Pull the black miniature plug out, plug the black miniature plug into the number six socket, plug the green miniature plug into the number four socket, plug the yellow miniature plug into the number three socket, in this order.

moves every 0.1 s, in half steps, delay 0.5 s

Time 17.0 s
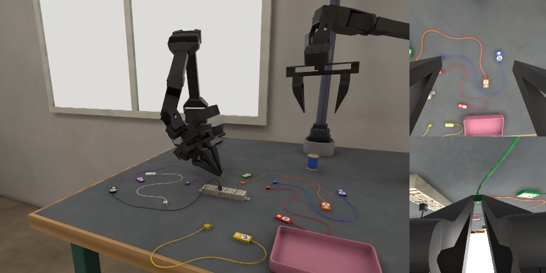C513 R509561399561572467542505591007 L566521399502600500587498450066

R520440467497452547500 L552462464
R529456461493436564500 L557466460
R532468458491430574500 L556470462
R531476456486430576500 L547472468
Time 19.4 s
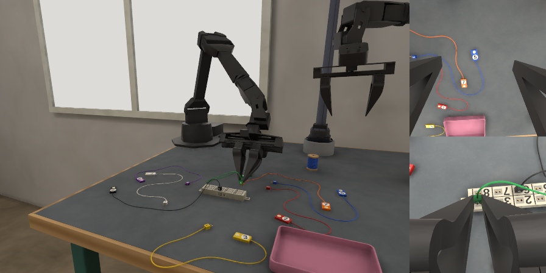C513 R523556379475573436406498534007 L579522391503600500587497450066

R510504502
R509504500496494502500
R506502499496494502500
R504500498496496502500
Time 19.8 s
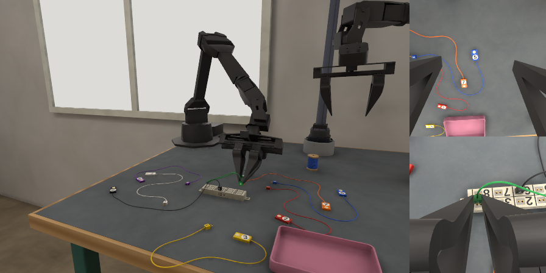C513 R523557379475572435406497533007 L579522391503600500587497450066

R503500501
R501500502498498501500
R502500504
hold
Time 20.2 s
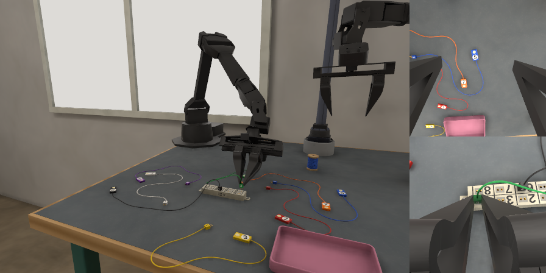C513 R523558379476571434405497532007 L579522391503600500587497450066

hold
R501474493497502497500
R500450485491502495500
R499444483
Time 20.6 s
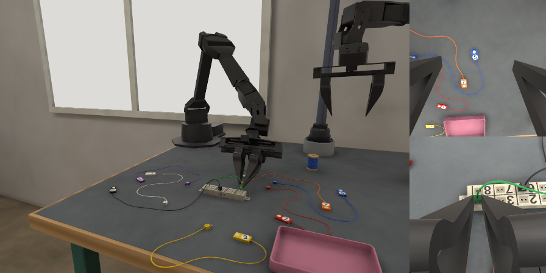C513 R523559379476570433405497531007 L579522391503600500587497450066

R498442481
hold
R499450483
hold
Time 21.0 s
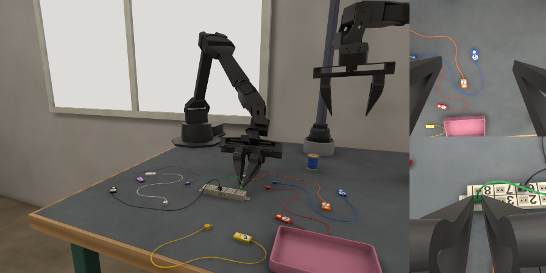C513 R523559379476570433405496531007 L579522391503600500587497450066

hold
R502474490495500498500
R503492497497500499500
R504500498
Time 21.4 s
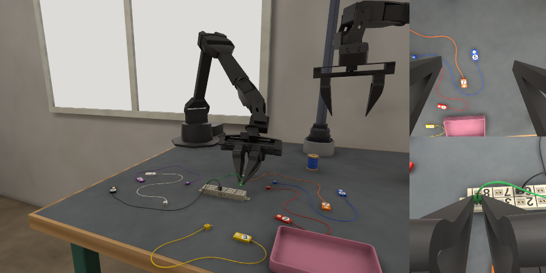C513 R523557379476571433405497531007 L579522391503600500587497450066

R505504498
R505506498
R506502499498498501500
R505500502500498500500
R503502503
R503502503
hold
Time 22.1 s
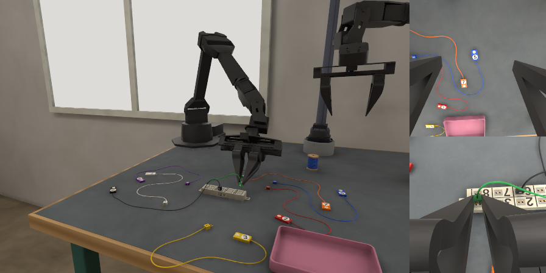C513 R522558379476570433405497532007 L579522391503600500587497450066

hold
hold
R499500498
R496502495499502498500
R494506496
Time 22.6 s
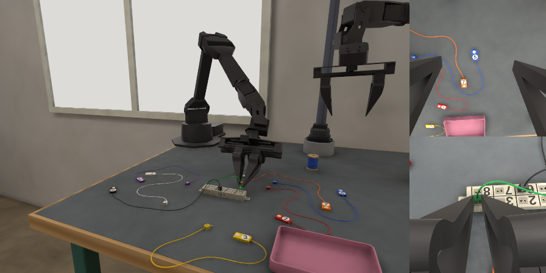C513 R523559379476570433405497531007 L579522391503600500587497450066

R493512499502502499500
R492516501
R491518504
R491520504
R491518504504502500500
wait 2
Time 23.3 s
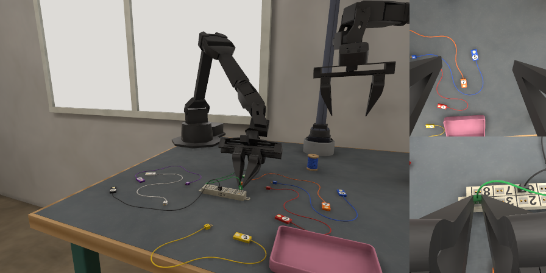C513 R523559379476570433405497531007 L579522391503600500587497450066

R499510503502502499500
R503506503
R506508504
hold
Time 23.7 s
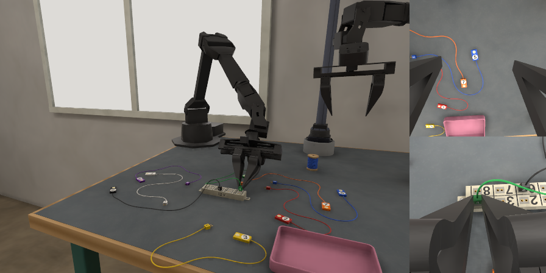C513 R523560379476570433405497531007 L579522391503600500587497450066

R506510504
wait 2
R501514508504502498500
R496516511
R494516511
R494518511504502500500
hold
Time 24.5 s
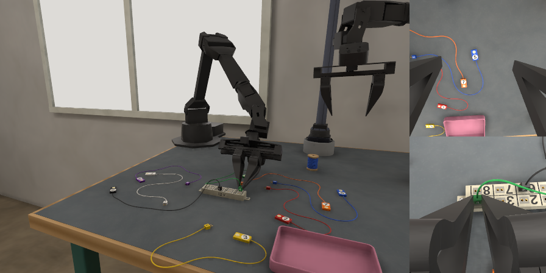C513 R523560379475570433405496531007 L579522391503600500587497450066

hold
R494516507
R495514502504502500500
hold
R495514502504502498500
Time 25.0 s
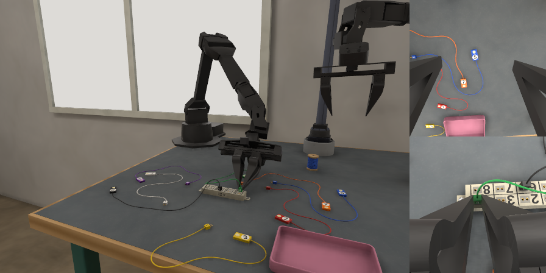C513 R523561379475570433405497531007 L579522391503600500587497450066

hold
hold
R499494498499502498500
R501480493495500498510
R503476492495500498507
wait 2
R504472494
R508452503
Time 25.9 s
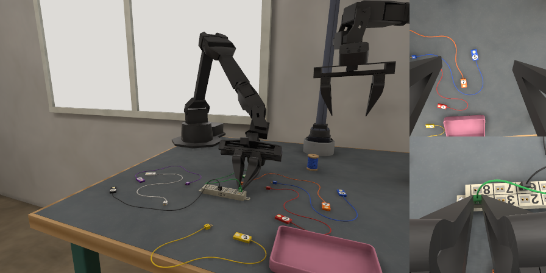C513 R523561379475570433405496531007 L579522391503600500587497450066

R509430509495504498500
R496414491496520491500
R481416467502540484500
R467430440506554473500
R454446426510560467508
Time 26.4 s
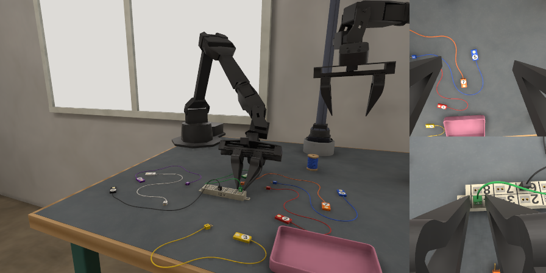C513 R523561379475570433405496531014 L579522391503600500587497450066

R445468426514556463500
R445476426515550460500
R450478426516542458500
R453482424515536454500
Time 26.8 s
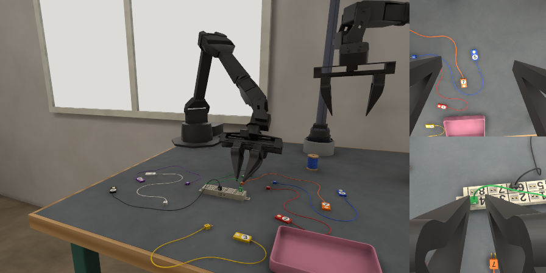C513 R522555379471572437408497538014 L579522391503600500587497450066

R455480424514530452500
R456480421510524449500
R455478424508516448500
R458480429503510448500
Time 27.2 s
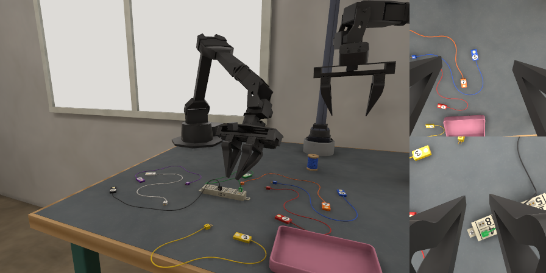C513 R514550369467582453424507564022 L579522391503600500587497450066

R461486436501504454500
R468494447498502461500
R480508465497500473500
R492514482497500484500
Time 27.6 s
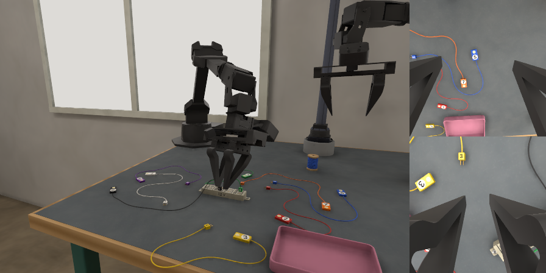C513 R507551359481592467439515577022 L579522391503600500587497450066

R500506491
hold
hold
hold
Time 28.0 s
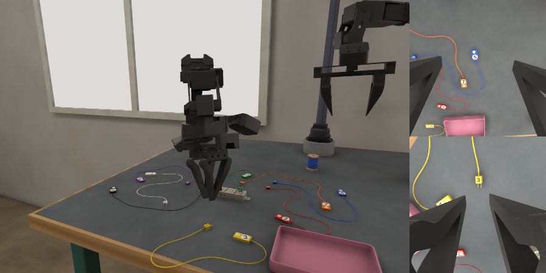C513 R500553350503596472447526581022 L579522391503600500587497450066

R507496497496496502492
R512510497
R515520495497494503500
R516526493
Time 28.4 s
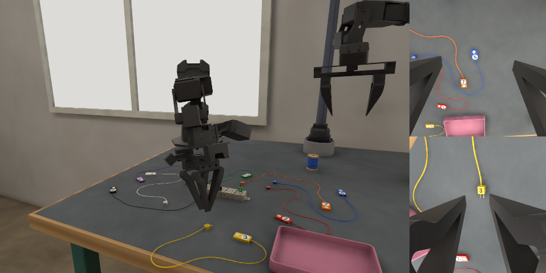C513 R499557348510596472449529581022 L579522391503600500587497450066

R515520494496494502500
R511510491
hold
R506492493496498502500
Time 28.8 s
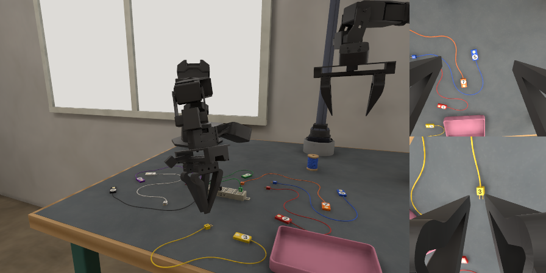C513 R499558348509596472449529581014 L579522391503600500587497450066

hold
hold
R501458487491500500500
R496436480486500498500
